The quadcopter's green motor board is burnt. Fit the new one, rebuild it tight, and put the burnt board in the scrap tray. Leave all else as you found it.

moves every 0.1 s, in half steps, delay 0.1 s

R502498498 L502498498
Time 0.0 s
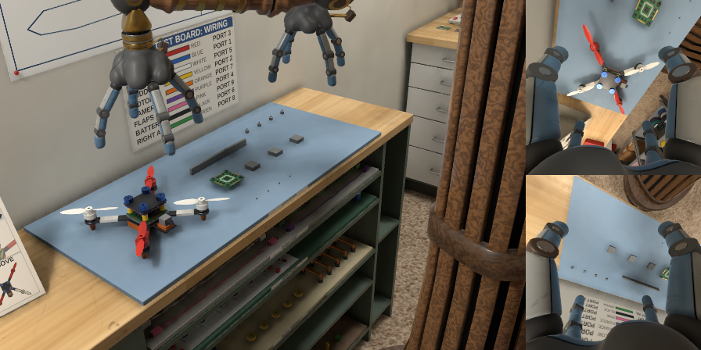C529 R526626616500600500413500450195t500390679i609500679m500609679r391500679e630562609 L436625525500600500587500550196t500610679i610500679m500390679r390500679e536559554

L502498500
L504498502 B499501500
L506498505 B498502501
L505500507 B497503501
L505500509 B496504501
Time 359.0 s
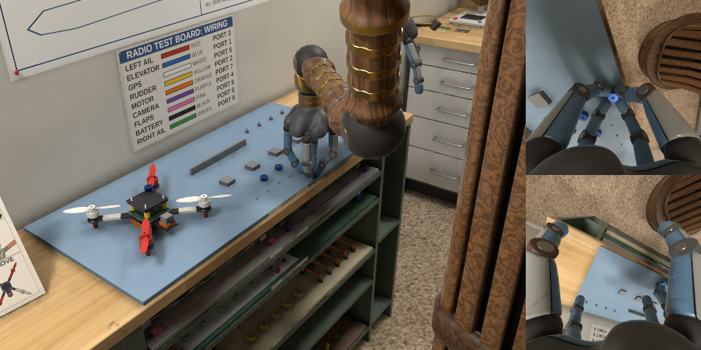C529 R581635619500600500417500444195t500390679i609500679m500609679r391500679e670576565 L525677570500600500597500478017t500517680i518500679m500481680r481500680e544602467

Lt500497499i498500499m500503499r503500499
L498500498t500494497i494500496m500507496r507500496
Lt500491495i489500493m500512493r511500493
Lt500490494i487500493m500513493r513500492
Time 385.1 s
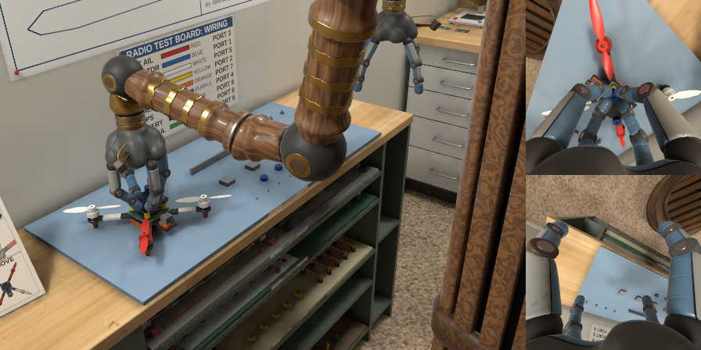C529 R581635619500600500417500444195t500390679i609500679m500609679r391500679e670576565 L431661510501600500420501440015t500518679i517500679m500483678r483500679e518606456

L500500496502598500500
L500500496502598502500e496500500
L500500498500594502500t500493496i491499495m500508496r510500495
L500498498500564500500t500498498i496500498m500503498r504500498
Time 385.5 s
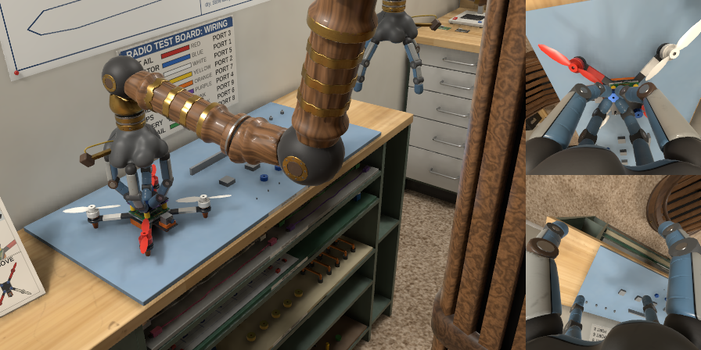C529 R581635619500600500417500444195t500390679i609500679m500609679r391500679e670576565 L431661510500600500401500511015t500518679i517500679m500483678r483500679e517606453

L500498496500528500500t500501500i501500500m500499500r499500500
L500498498500508500500t500501500i501500500m500499500r499500500
Lt500501500i502500500m500498500r498500500
Lt500502500i502500500m500498500r498500500
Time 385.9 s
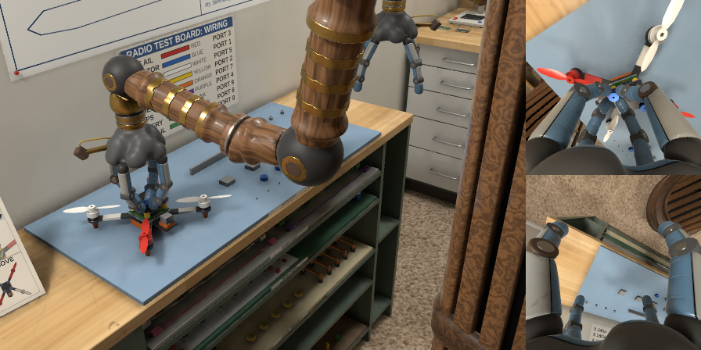C529 R581635619500600500417500444195t500390679i609500679m500609679r391500679e670576565 L431661510500600500405500532020t500520679i520500679m500480679r480500679e517606453

Lt500504500i504500500m500496500r496500500
Lm500497500
Li503500500
L500500496502482500500m500499500
L500500496502442500500m500499500
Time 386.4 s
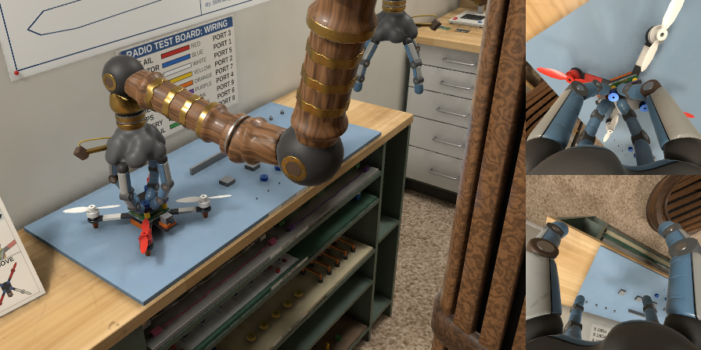C529 R581635619500600500417500444195t500390679i609500679m500609679r391500679e670576565 L431661510500600500405500530027t500524679i523500679m500477679r477500679e517606453

L500498498500412500500
L500498498500402500500r500500499
L500500498500402500500
L500500496500402498500e506494523
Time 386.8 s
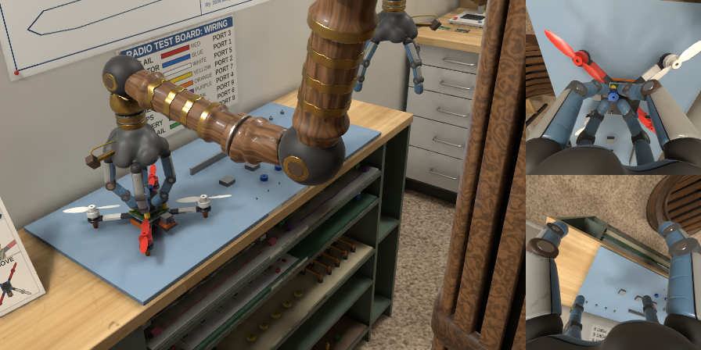C529 R581635619500600500417500444195t500390679i609500679m500609679r391500679e670576565 L431661510500600501403500475028t500524679i524500679m500477679r477500679e517606454

L500498498500402498500
L500498498498402500500
L498498498498402500500
L500500498500402500500
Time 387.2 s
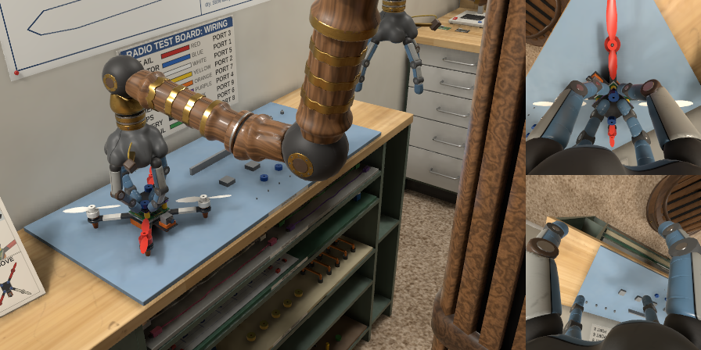C529 R581635619500600500417500444195t500390679i609500679m500609679r391500679e670576565 L431661510500600500446500416028t500524679i524500679m500477679r477500679e519606456

L500500496500402500500e510494525
L500500496500400498500
L500498498500398498500
L500498498500398500500e513490533
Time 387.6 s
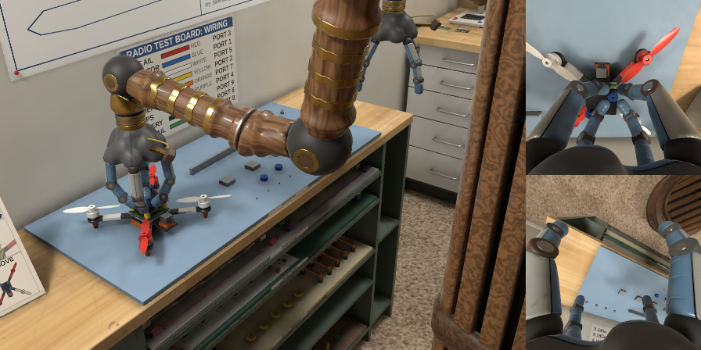C529 R581635619500600500417500444195t500390679i609500679m500609679r391500679e670576565 L431661510500600500519500402028t500524679i524500679m500477679r477500679e521605460

L500500498500398500500
L500500498500398500500
L500498496498394500500e517482550
L500498498500392498500
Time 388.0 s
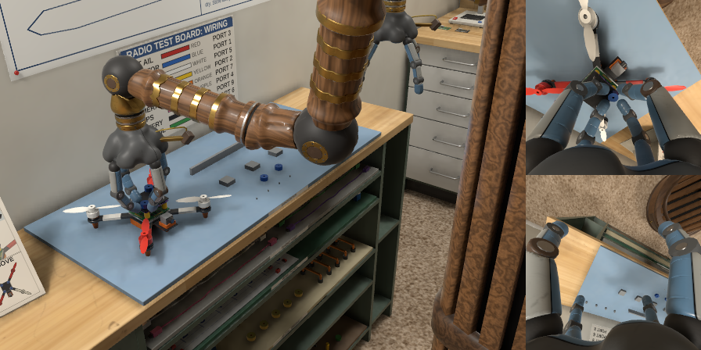C529 R581635619500600500417500444195t500390679i609500679m500609679r391500679e670576565 L430661510500600501583500444028t500524679i524500679m500477679r477500679e524603466

L500498498500392498500
L500498498498392500500e520468568
L500498498498394500500
L500500498498394500500
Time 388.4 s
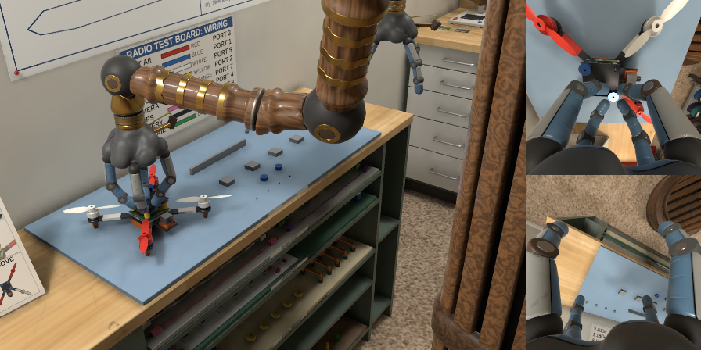C529 R581635619500600500417500444195t500390679i609500679m500609679r391500679e670576565 L431661510501600501595499532028t500524679i524500679m500477679r477500679e531596482

L500498498498392500500
L500498498498392500500e511448577
L498498498498392500500
L498498498498392500500
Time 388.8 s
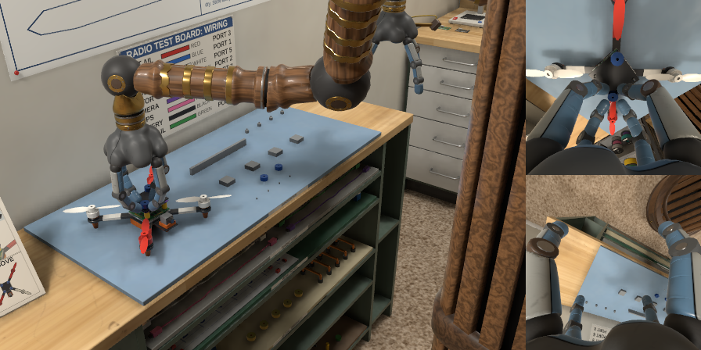C529 R581635619500600500417500444195t500390679i609500679m500609679r391500679e670576565 L431661510501600501550499587028t500524679i524500679m500477679r477500679e533588494

L498498498498392502500
L498498496498392502500
L498496496498392500500
L498496498498392500500
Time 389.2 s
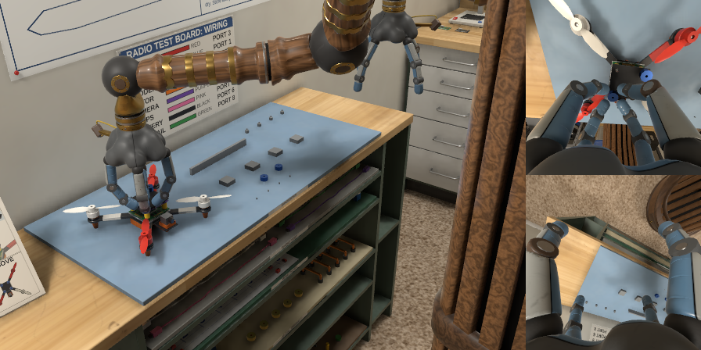C529 R581635619500600500417500444195t500390679i609500679m500609679r391500679e670576565 L431661510501600501470499595028t500524679i524500679m500477679r477500679e533576508

L498498498498392500500
L498498498498392500500
L498498498498392500500
L496498498498406500500t500496500i495500500m500503500r503500500
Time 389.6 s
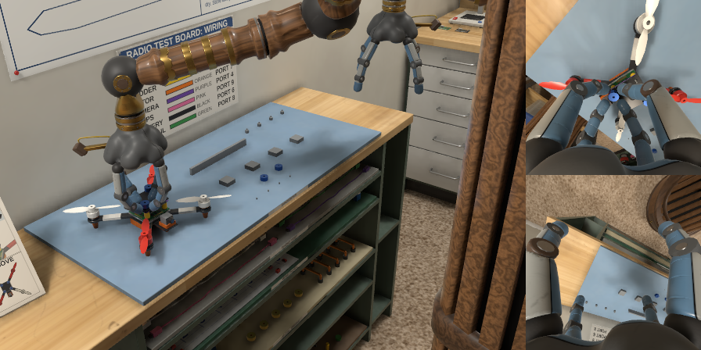C529 R581635619500600500417500444195t500390679i609500679m500609679r391500679e670576565 L431661510501600501406501533028t500524679i524500679m500477679r477500679e529559522

L498498498498444500500t500495500i494500500m500505500r504500500
L498498496498478502500t500495500r504500500
Lt500495500i494500499m500505500r505500500
L500498496500500500500t500495500i494500499m500505500r505500500
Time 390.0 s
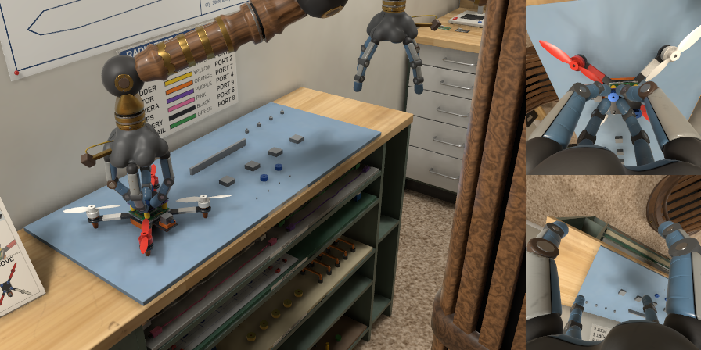C529 R581635619500600500417500444195t500390679i609500679m500609679r391500679e670576565 L431661510500600500400500497020t500519679i519500680m500480679r480500679e527555524

Lt500499500i499500499m500501500r505500500
Lt500496497i495500497m500504497r504500497
Lt500493495i490500494m500509494r508500494
Li489500494r509500494
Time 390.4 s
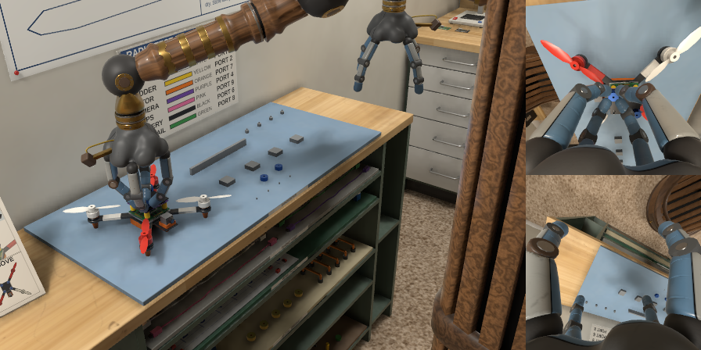C529 R581635619500600500417500444195t500390679i609500679m500609679r391500679e670576565 L431661510500600500400500497016t500518679i518500679m500482679r482500679e527555524

L500498498500514500500t500494497i491500495m500508496r508500496
L500498498500554500500
L500500498502592500500t500493497i490500495m501509496r509499496
L500500496502606500500t500492496i489501495m501510495r510499495
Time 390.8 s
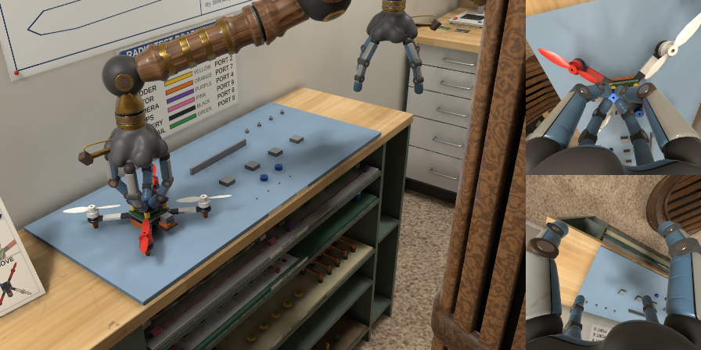C529 R581635619500600500417500444195t500390679i609500679m500609679r391500679e670576565 L431661510500600500403500524015t500517679i517499679m499483678r482501678e530561520

L500500496502608500500i488501494m501511494r511499494
L498500496502608500500
L500500498502608500500m502511494
L500500498502608500500i489502494
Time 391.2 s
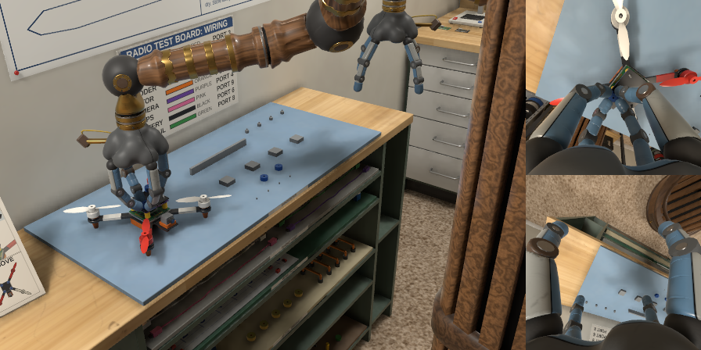C529 R581635619500600500417500444195t500390679i609500679m500609679r391500679e670576565 L431661510500600500443500582015t500517679i516499679m499483678r482501678e533571513

L500500496502608500500
L498500496502608500500
L498500496502608500500
L500500496502608500500
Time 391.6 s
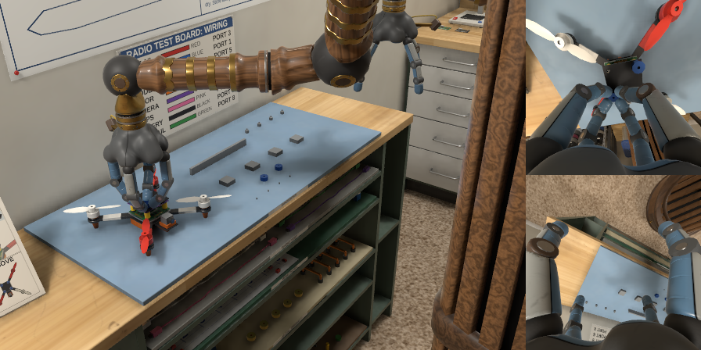C529 R581635619500600500417500444195t500390679i609500679m500609679r391500679e670576565 L431661510500600500522500598015t500517679i516500679m500483678r482501678e534584500

L498500496502608498500
L498500496500608498500
L498500496502608500500
L498500496502608500500
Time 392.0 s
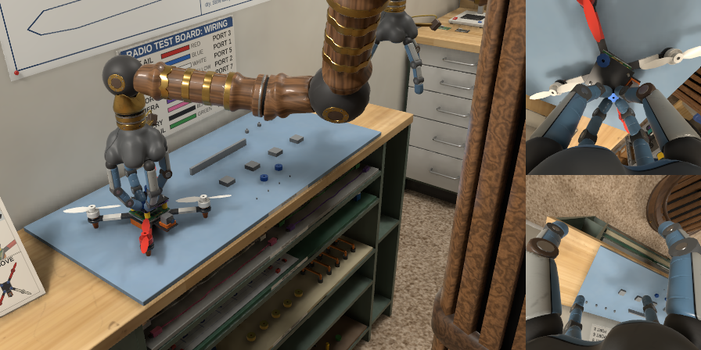C529 R581635619500600500417500444195t500390679i609500679m500609679r391500679e670576565 L431661510500600499591500541015t500517679i516500679m500483678r482501678e530597480

L498500496502608500500e475526445
L498500496502608498500
L498500496502606498500
L498500496502604500500
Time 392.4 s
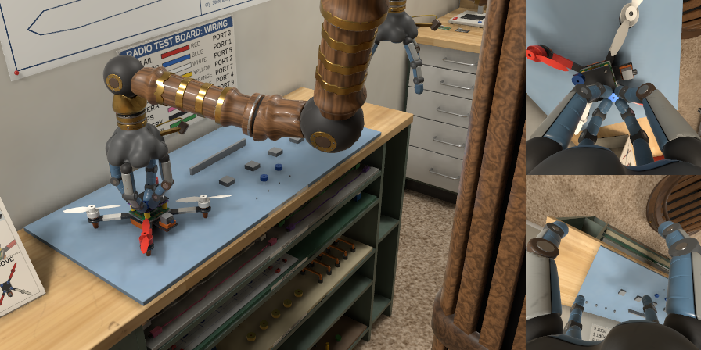C529 R581635619500600500417500444195t500390679i609500679m500609679r391500679e670576565 L431661510500600500595500470015t500517679i516500679m500483678r482501678e526601470

L498500496502604500500e481510472
L498500496502604500500
L498500498502602500500
L498500498502600500500
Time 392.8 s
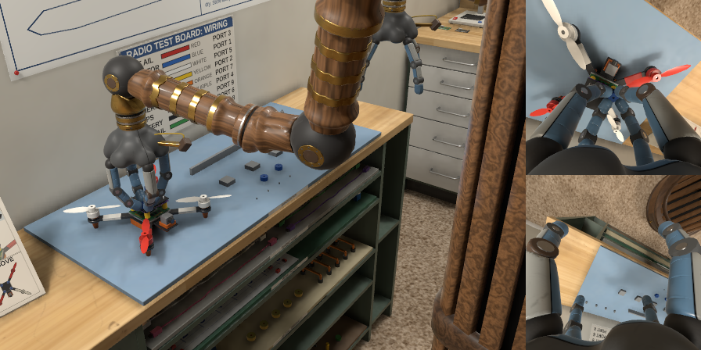C529 R581635619500600500417500444195t500390679i609500679m500609679r391500679e670576565 L431661510500600500536500407015t500517679i517500679m500483678r483501678e521605460

L498500498500598500500
L498500498500598500500e491500493
L498500498502598500500
L500500498502598500500
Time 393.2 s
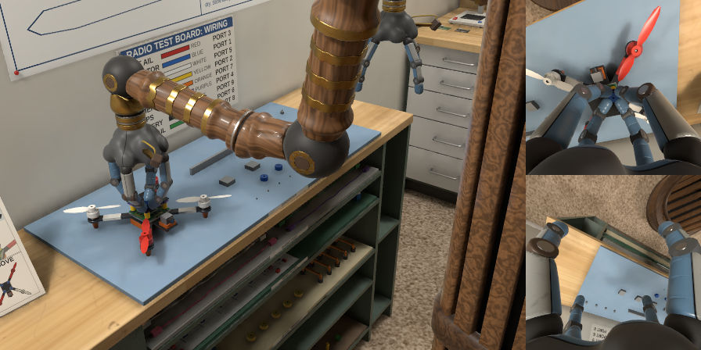C529 R581635619500600500417500444195t500390679i609500679m500609679r391500679e670576565 L431661510501600500462500407015t500517679i517500679m500483678r483501678e519605457

L498500498502598500500
L498500498502600500500
L500500498502600502500i488502494r511498495e496500498
L500500498502598502500
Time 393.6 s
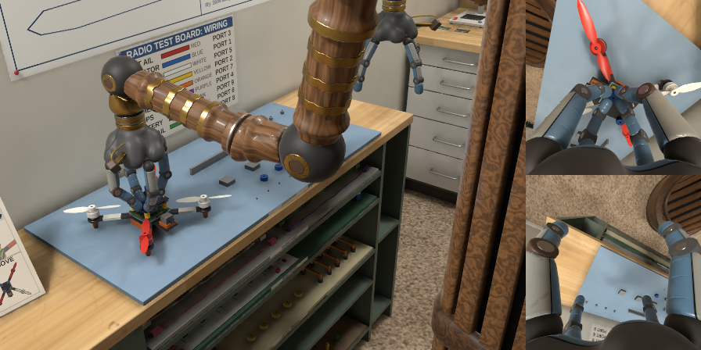C529 R581635619500600500417500444195t500390679i609500679m500609679r391500679e670576565 L431661510501600500409501458015t500517679i517500679m500483678r483501678e517606454

L500500498500598500500
L500500498500592500500t500494496i491502495m502508496r508498495
L500498498502560500500t500498499i497501499m501503499r503499499
L500498498502526500500t500501500i501500500m500499500r499500500
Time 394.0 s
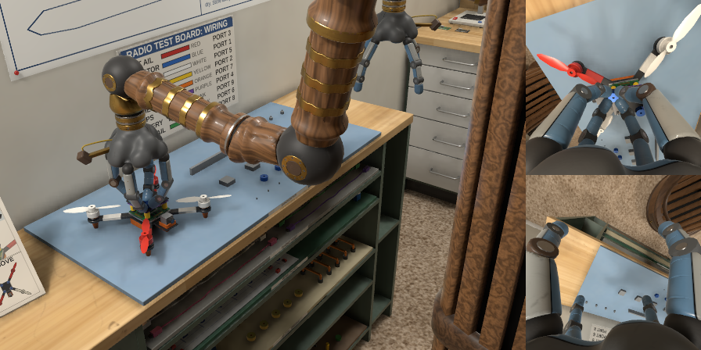C529 R581635619500600500417500444195t500390679i609500679m500609679r391500679e670576565 L431661510500600500403500526015t500517679i517500679m499483678r483501678e516606453

Lt500501500i501500500m500499500r499500500
Lt500502500i502501500m501498500r498500500
Lt500502500i502501500m501498500r498500500
Lt500505500i506501500m501495500r495499500
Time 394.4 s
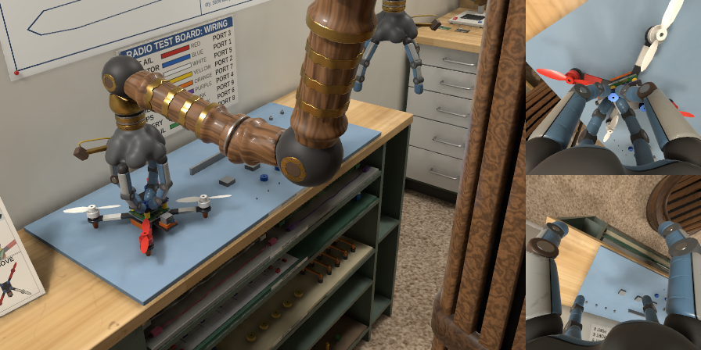C529 R581635619500600500417500444195t500390679i609500679m500609679r391500679e670576565 L431661510500600500405500532019t500519679i519499680m499481679r481501679e516606453

Li505500499m500496500r496499500
Li503500499
L500498496500482500500i501500500m500499500
L500498496500444500500
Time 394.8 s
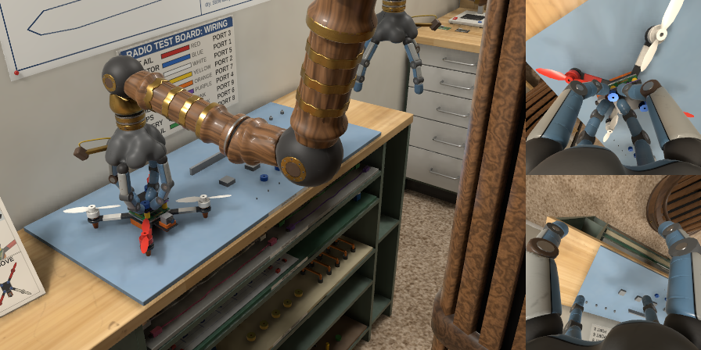C529 R581635619500600500417500444195t500390679i609500679m500609679r391500679e670576565 L431661510500600500405500532027t500524679i524500679m500477679r477500679e516606453

L500498498500416500500
L500498498500406500500e504496518
L500500498500404500500
L500500498500404500500
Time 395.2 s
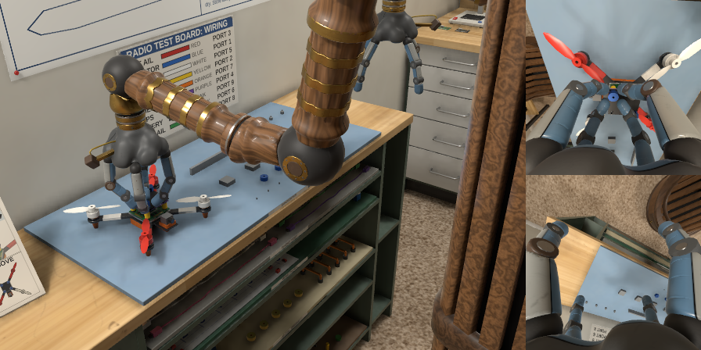C529 R581635619500600500417500444195t500390679i609500679m500609679r391500679e670576565 L430661510500600500403500477028t500524679i524500679m500477679r477500679e517606454

L500500496500402498500
L500498496500400498500
L500498498500400500500e508494527
L498500498500418500500t500495500i494500500m500505500r505500500
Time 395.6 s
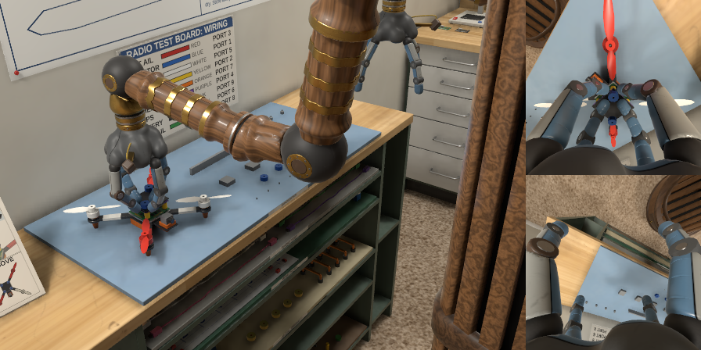C529 R581635619500600500417500444195t500390679i609500679m500609679r391500679e670576565 L431661510500600501444501417028t500524679i524500679m500477679r477500679e519606455

L500500500500456498500
L500500496498484500500t500495500i494500500m500505500r505500500
Lt500495500i494500500m500505500r505500500
Lt500495500i499500499m500505500r505500500
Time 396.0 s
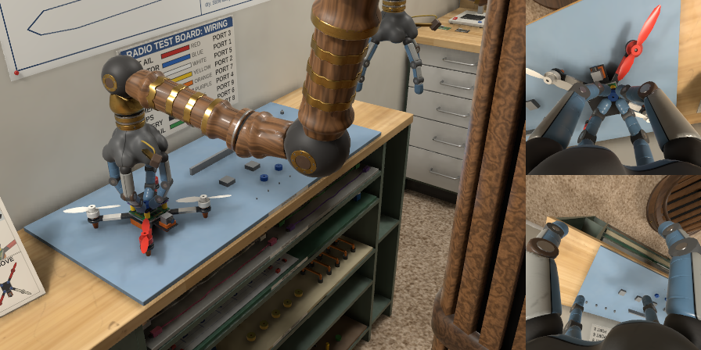C529 R581635619500600500417500444195t500390679i609500679m500609679r391500679e670576565 L431661510500600500481500402018t500519679i519500680m500481679r481500679e520605458

Lt500500499m500500499r503500500
Lt500497497i493500496m500506496r505500496
L500500498t500494496i488500494m500510494r509500494
Li489500495
